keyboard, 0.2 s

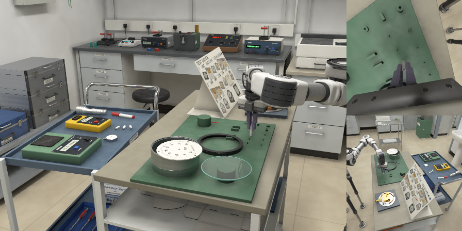R 310 578 1424, 0 100 0, 81 0 -58, 10. Base. Camera 632, -1 35 94, 100 2 0

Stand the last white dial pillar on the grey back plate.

> r9 x10
